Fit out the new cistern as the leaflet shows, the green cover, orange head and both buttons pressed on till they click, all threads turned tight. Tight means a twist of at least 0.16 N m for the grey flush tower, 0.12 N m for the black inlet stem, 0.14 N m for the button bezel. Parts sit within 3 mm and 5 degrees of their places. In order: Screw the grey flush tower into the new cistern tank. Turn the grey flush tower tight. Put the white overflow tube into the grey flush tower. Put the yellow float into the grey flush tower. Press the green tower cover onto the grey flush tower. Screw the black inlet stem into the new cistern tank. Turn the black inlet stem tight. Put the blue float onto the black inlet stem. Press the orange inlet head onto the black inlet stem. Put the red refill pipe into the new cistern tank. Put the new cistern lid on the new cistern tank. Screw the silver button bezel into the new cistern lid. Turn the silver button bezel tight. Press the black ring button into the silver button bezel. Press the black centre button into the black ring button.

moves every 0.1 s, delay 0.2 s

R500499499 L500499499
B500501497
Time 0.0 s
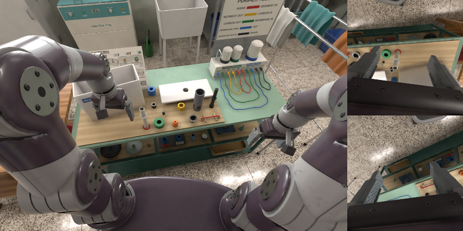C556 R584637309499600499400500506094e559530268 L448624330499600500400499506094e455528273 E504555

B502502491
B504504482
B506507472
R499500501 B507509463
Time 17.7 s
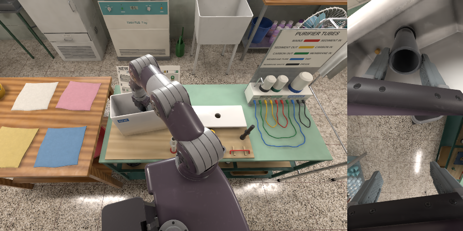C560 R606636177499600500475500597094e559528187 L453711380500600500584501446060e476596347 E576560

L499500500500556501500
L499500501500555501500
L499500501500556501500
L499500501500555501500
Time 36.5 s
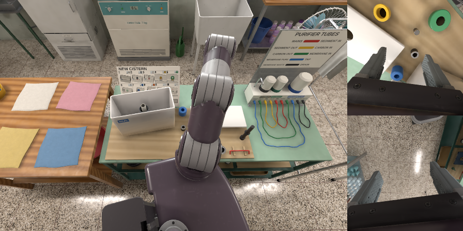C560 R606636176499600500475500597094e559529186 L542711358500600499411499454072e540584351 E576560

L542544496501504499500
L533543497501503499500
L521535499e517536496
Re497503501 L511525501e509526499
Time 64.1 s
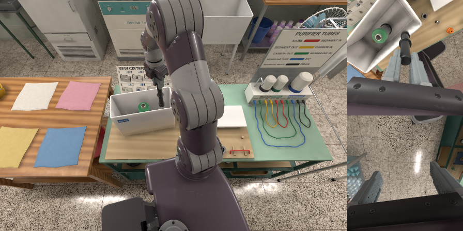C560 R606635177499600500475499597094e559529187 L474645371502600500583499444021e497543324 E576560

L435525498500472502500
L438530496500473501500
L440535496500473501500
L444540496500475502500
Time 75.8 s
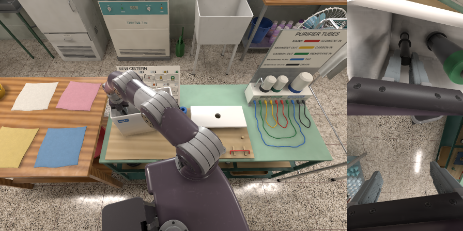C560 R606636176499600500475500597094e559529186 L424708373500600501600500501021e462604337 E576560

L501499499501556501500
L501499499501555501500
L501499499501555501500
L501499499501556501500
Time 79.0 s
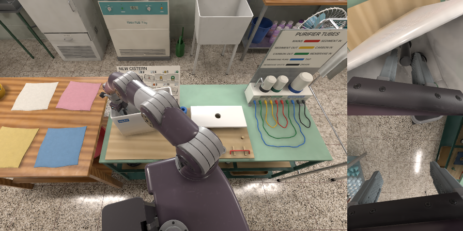C560 R606636176499600500475500597094e559529186 L424708373500600501534500594031e462605336 E576560

L501499499500444500500
L501499499500444499500
L501498500500445499500
L501498499499445500500
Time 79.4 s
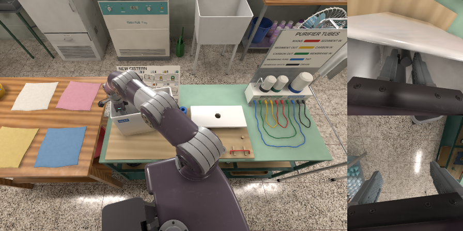C560 R606636176499600500475500597094e559529187 L424708373500600501456499590031e462604337 E576560

L502498499499444500500
L502499500500444499500
L501499500500444499500
L501499499500445500500
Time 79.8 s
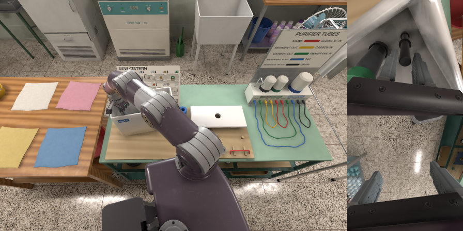C560 R606636176499600500475500597094e559529187 L424708373500600501404500529031e462604337 E576560

L501499499500445500500
L501499499500444499500
L501499499500444499500
L501499499500445499500
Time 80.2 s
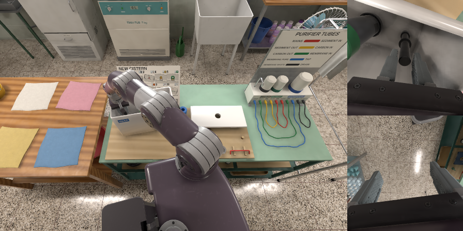C560 R606636176499600500475500597094e559529187 L424708373500600501413500450031e462604337 E576560

L501499499500444500500
L501499499500445500500
L502498499500444499500
L502499499500444499500
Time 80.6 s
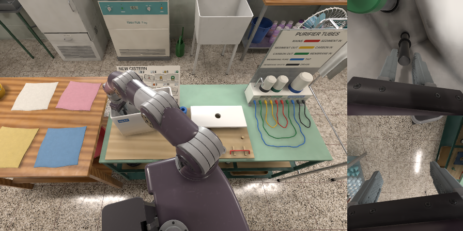C560 R606636176499600500475500597094e559529187 L424708373499600501477501403031e462604337 E576560

L501499499500444500500
L501499500500445500500
L501499500500445499500
L501499499500445499500
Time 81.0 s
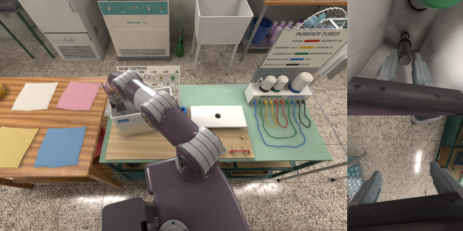C560 R606636176499600500475500597094e559529187 L424708373499600501546501411031e462604337 E576560

L501499499500445500500
L501498499500444500500
L501499499500444500500
L501499500500444500500
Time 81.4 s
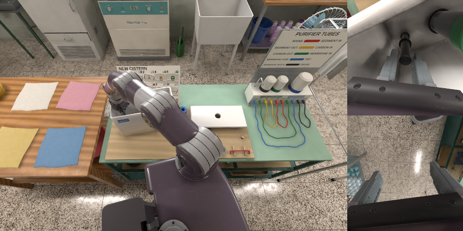C560 R606636176499600500475500597094e559529187 L424708373500600501599500483031e462604337 E576560

L501499500500448499500
L501498499500467499500
hold
hold
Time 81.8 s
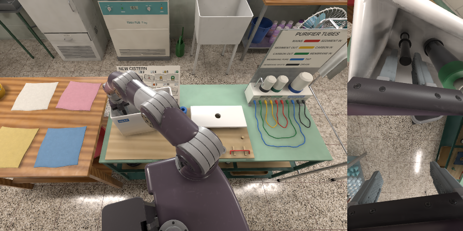C560 R606636176499600500475500597094e559529187 L424708373500600501587499550031e462604336 E576560

L501499500500500501500
L501499500500500501469
hold
hold
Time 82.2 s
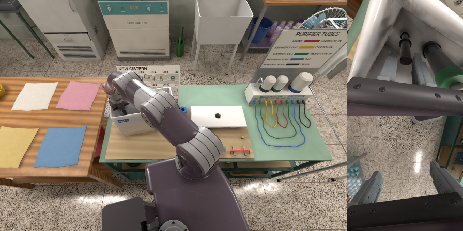C560 R606636176499600500475500597094e559529187 L424708373500600501586500551023e462604337 E576560

hold
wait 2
L501499499500523500500
L501499499500546500500
L501499499500555501500
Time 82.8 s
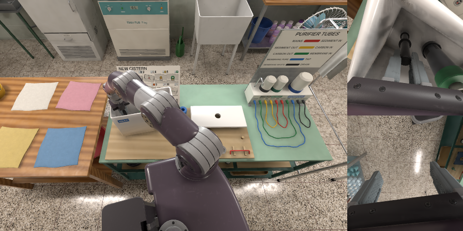C560 R606636176499600500475500597094e559529186 L424708373500600501588500548021e462604337 E576560

L501499499500555501500
L501499499500556501500
L501499499501556501500
L501499499501556501500
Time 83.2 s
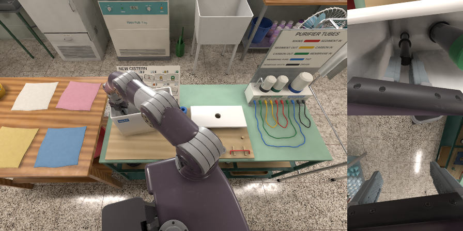C560 R606636176499600500475500597094e559529186 L424708373500600500596500471021e462605337 E576560

L501499499501556501500
L501499499501556501500
L501499499501556501500
L501499499501556501500
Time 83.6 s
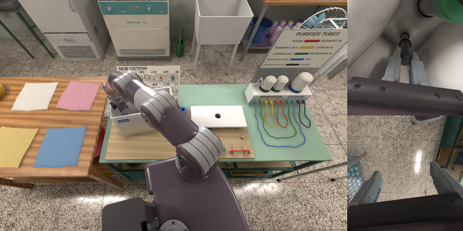C560 R606636176499600500475500597094e559529186 L424708373500600500544500410021e462605336 E576560

L501499499501556501500
L501499499501556501500
L501499498501555501500
L501499498501555501500
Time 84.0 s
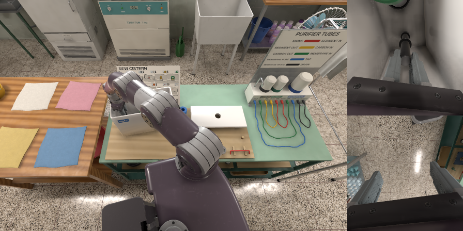C560 R606636176499600500475500597094e559529186 L424709373500600500464500407021e462605336 E576560

L501499498501556501500
L501499498500555501500
L501499498500555501500
L501499498500556501500
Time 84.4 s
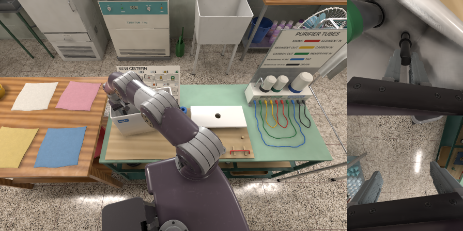C560 R606636176499600500475500597094e559529186 L424709373500600501412500453021e462605336 E576560

L501499498500556501500
L501499498501555501500
L500499498501556501500
L500499498501556501500
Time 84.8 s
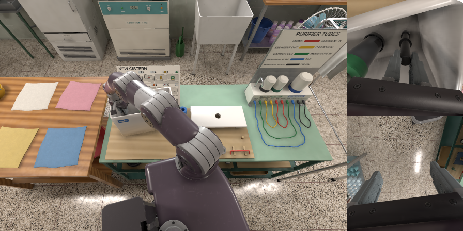C560 R606636176499600500475500597094e559529186 L424709373500600500409500541021e462605336 E576560

L500499498501556501500e499498502
L500499498501556501500
L500499498501556501500
L500499499501555501500
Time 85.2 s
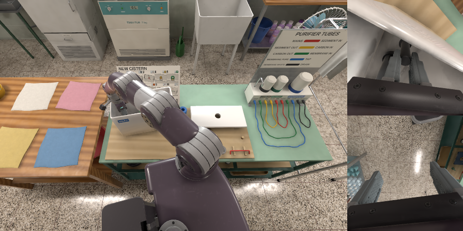C560 R606636176499600500475500597094e559529186 L424709373501600500459500591021e462605336 E576560

L500499499501552501500
L500499499501533501500
L500499499501512501510
hold
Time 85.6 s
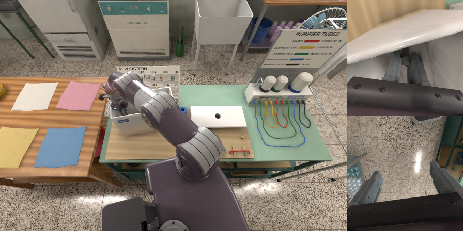C560 R606636176499600500475500597094e559529186 L424709373500600500543500590021e462606337 E576560

hold
hold
L501498500501496500500
L501498500501478500500
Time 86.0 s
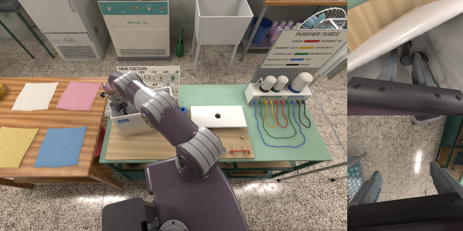C560 R606636176499600500475500597094e559529187 L424709373500600500547500588031e462605337 E576560

L501499499500459500500
L501499499499450500500
L501499499500447500500
L501499499500446500500
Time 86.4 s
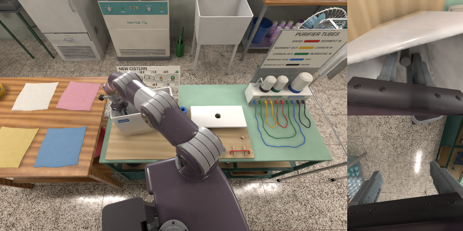C560 R606636176499600500475500597094e559529187 L424709373500600501509499600031e462605337 E576560

L502499499500447499500
L502499499500448499500
L501498499500447499500
L501499499499447500500
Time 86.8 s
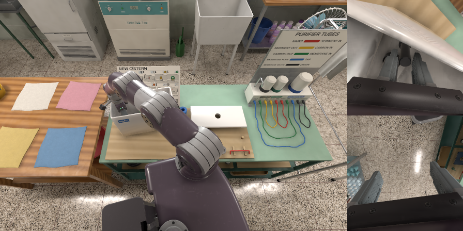C560 R606636176499600500475500597094e559529187 L424709373500600501436499577031e462605337 E576560

L501499500499447500500
L501499500500447499500
L501498499500447499500
L501499498500447500500
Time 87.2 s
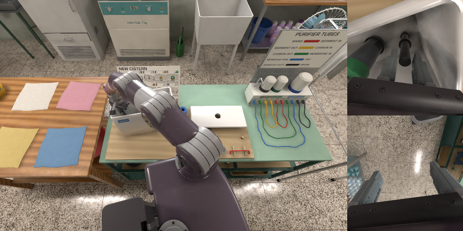C560 R606636176499600500475500597094e559529187 L424709373499600500402499520031e462605337 E576560

L501499499500451500500
L502499500500469500500
L501498500500488500500
L501499499
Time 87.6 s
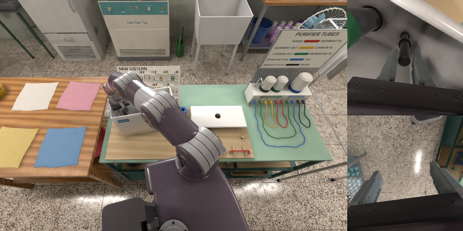C560 R606636176499600500475500597094e559529187 L424709373500600501419500441031e462605337 E576560

hold
L501499499500501500469
hold
hold
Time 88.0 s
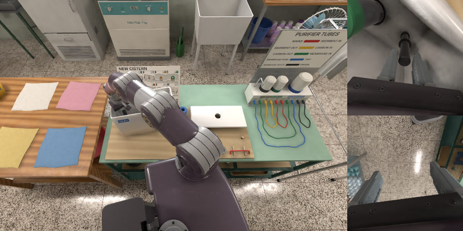C560 R606636176499600500475500597094e559529186 L424709373500600501422500438031e462605337 E576560

hold
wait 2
L501498499500521500500
L501498499500542500500
L501499499500551500500
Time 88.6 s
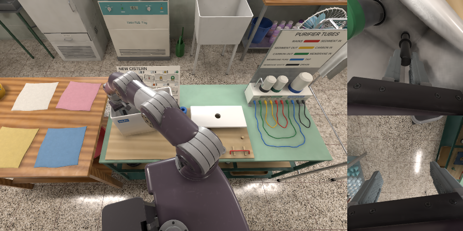C560 R606636176499600500475500597094e559529186 L424709373500600500420500440021e462605337 E576560

L501499499501551501500
L501498499501551501500
L501498499500551501500
L501498499500551501500
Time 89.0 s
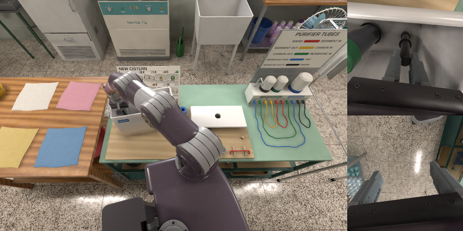C560 R606636176499600500475500597094e559529186 L424709373500600501400500510021e462605336 E576560

L501498499501548501500
L501498499501536501500
L501498499501523501500
L501498499501515501500
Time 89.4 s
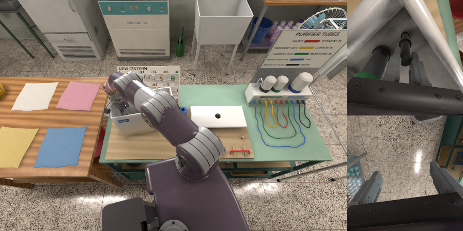C560 R606636176499600500475500597094e560529186 L425709373500600500431500572021e463605336 E576560

L501498499500514501500
L501498499500514501500
L501498499501514501500
L501498499501511501500
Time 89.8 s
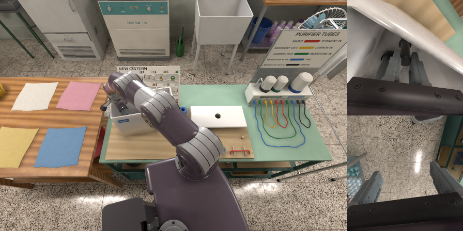C560 R606636176499600500475500597094e560529186 L425709373500600500450500587021e462606336 E576560

L501498499500507500500
L501498499500505500500
L501498499500505501500
L501498499500505500500
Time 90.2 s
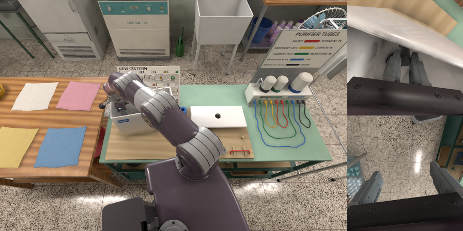C560 R606636176499600500475500597094e560529186 L424709373500600500462500593021e462606336 E576560

L501498499500505500500
L501499499500499500500
hold
hold
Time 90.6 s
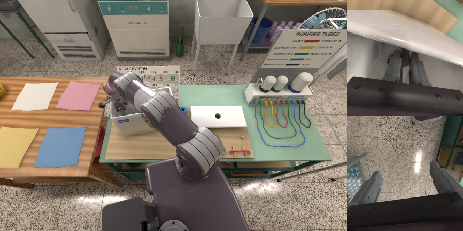C560 R606636176499600500475500597094e559529186 L424709373500600500468500595021e462606336 E576560

hold
hold
L501499499500499500510
hold
hold
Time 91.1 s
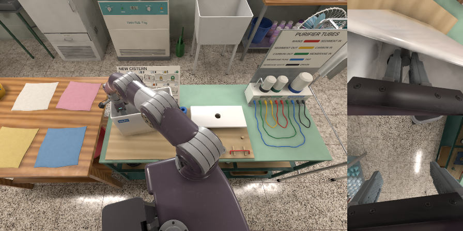C560 R606636176499600500475500597094e559529186 L424709373500600500466500594022e462606336 E576560

hold
L502495499
L502486499
L504476500500499500500
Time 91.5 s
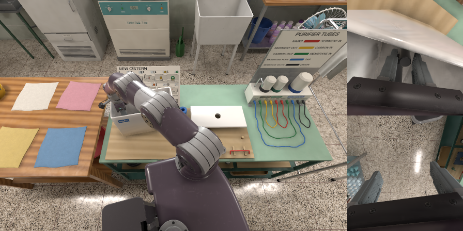C560 R606636176499600500475500597094e559529186 L424709373500600500465500594031e462605336 E576560

L511468502500494500500
L523465505500487500507
L539467508500478500500
L552471511499471500511
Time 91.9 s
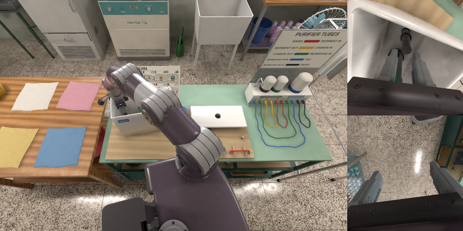C560 R606636176499600500475500597094e560529187 L429697374500600501456499590038e465592337 E576560

L560475513499466499500
L563478514499464499510
L563482514499463499500
L563484514500463499509
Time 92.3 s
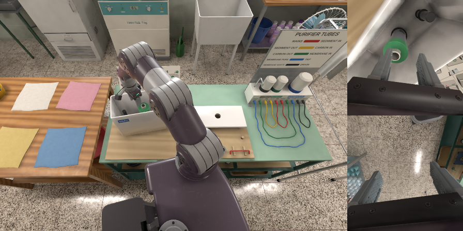C560 R606636177499600500475500597094e559529187 L448688379499600501425499566059e475580340 E576560

L564487514500463499500
L565489514500462499511
L566492514499462499500
L565496515500462498503
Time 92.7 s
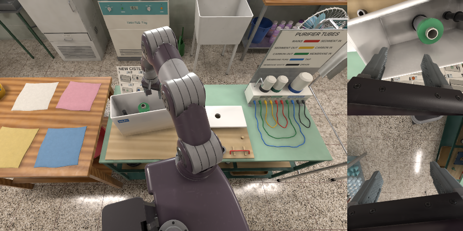C560 R606636176499600500475500597094e559529187 L475682386499600501402499517079e491571345 E576560

L564503515500461499500
L561512514500461499500
L551524511500465499500
L540536510500470499500
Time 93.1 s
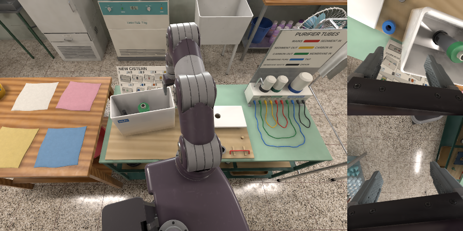C560 R606636177499600500475500597094e559529187 L504683394499600500410499456082e510571350 E576560

L526549507501476499500
L515558504501482499500
L506564502501486499500
L502563501501489499500
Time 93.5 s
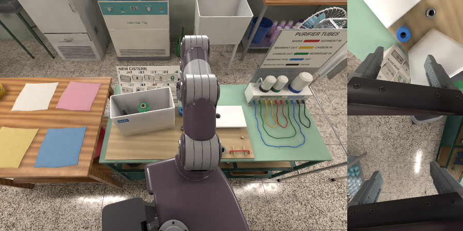C560 R606636176499600500475500597094e559529186 L516702397499600499432499426082e517588357 E576560

L499559500502492500500
L499551500502495500500
L499538500501497500500
L499524499
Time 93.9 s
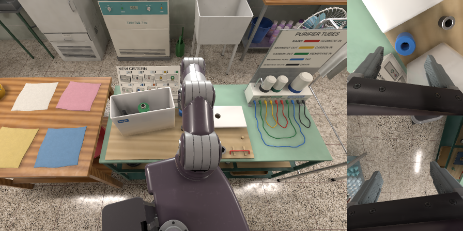C560 R606636176499600500475500597094e559529186 L516727398500600499442499419082e518612358 E576560

L499511499
L500503499
hold
hold
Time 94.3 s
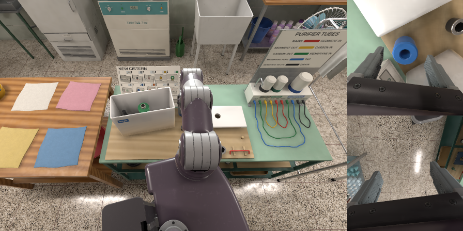C560 R606636176499600500475500597094e559529186 L516734398500600499443499418082e517619358 E576560

hold
hold
L499499499
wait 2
L498504499501500500492
L498509499501499499490
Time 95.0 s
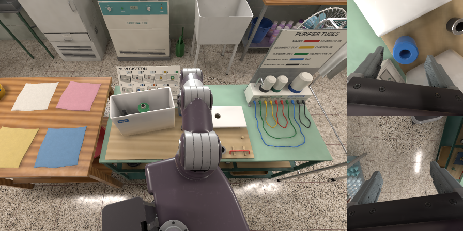C560 R606636176499600500475500597094e559529186 L516734398500600500443500418082e517619358 E576560

L498514498
L499515499500500500500
L499514499
L500510499
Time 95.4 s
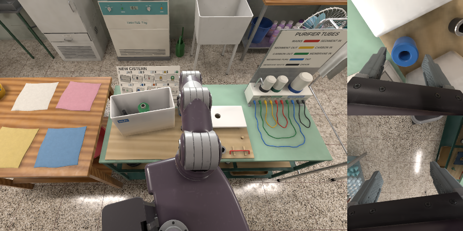C560 R606636176499600500475500597094e559529186 L515738398500600500444500417072e517625357 E576560

L500505499
L500501499
hold
hold
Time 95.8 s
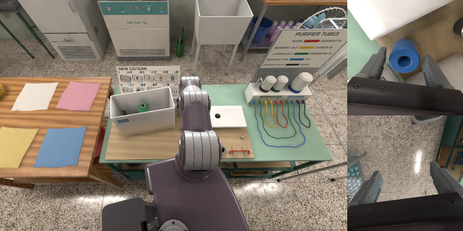C560 R606636176499600500475500597094e559529186 L515742398500600500443500418072e517629356 E576560

hold
L500499499500500500460
L500499499500500500460
L500499499500500500460
L500499499500500500490
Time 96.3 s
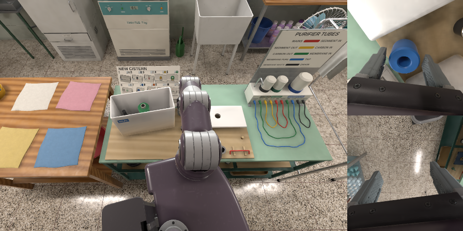C560 R606636176499600500475500597094e559529186 L515742398500600500443500418056e517629356 E576560

L500499499501500500490
L500499499501500500490
hold
hold
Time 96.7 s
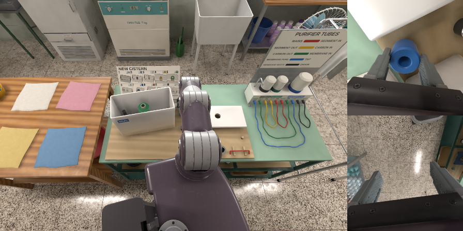C560 R606636176499600500475500597094e559529186 L515742398500600501443501418056e517629356 E576560

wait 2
L500488500
L500475500
L499459499
L499447497499499500500
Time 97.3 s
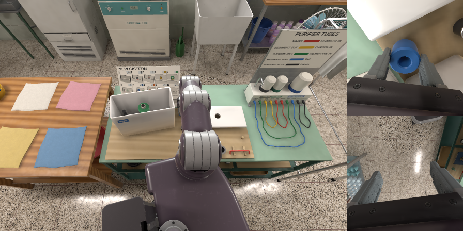C560 R606636176499600500475500597094e559529186 L515739398500600501443501418056e517623357 E576560

L499436497499498500500
L498432496499498500500
L496432496498498500500
L494432495498498500500
